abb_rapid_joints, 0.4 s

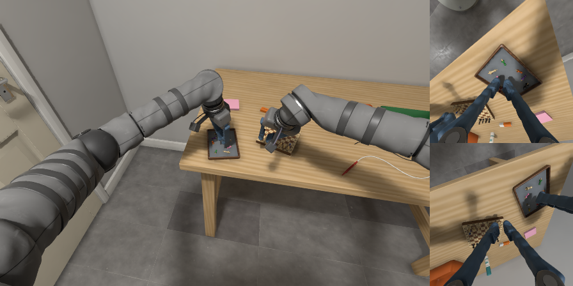R joints 82 25 -93 86 -136 70 -124, 675 -36 100, 45 22 -87, 5 96 27, 10. L joints 63 21 -60 69 91 -100 28, 679 112 57, 18 -17 -97, 67 74 -1, 8. Camera 99 18 629, 68 15 -71, 21 -98 0
T_ROB_R: MoveAbsJ [81.5,24.7,-93.4,85.8,-136.2,69.7,-124.3], vmax, fine, tool0;
T_ROB_R: g_MoveTo 10.0;
T_ROB_L: MoveAbsJ [62.9,20.5,-59.8,69.0,91.0,-100.4,28.5], vmax, fine, tool0;
T_ROB_L: g_MoveTo 7.5;

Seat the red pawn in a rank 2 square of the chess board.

T_ROB_R: MoveAbsJ [72.7,24.5,-79.7,85.9,-137.5,75.4,-88.2], vmax, fine, tool0;
T_ROB_L: MoveAbsJ [58.6,24.6,-57.9,78.5,87.2,-94.1,28.9], vmax, fine, tool0;
T_ROB_L: g_MoveTo 8.2;
